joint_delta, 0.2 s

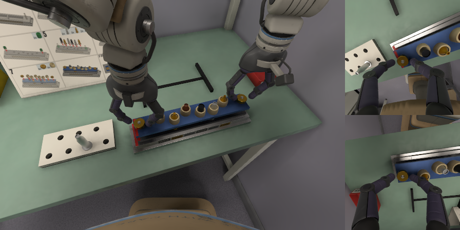R joints 128 20 -115 102 -71 30 72, 395 -191 951, 0 0 -100, -12 99 0, 32, tips 0 -25 146, 0 24 146. L joints 140 -2 -118 111 -50 36 -73, 314 82 950, 1 7 -100, -9 -99 -7, 33, tips 0 25 146, 0 -24 146. Torso joints 423. Base. Head 0 55. Camera 101 -1 1281, 57 0 -82, 0 -100 0

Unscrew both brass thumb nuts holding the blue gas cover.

R505498493499507505800501t500500500i500500500 L535493471526557484249501t500500500i500500500 B500500500
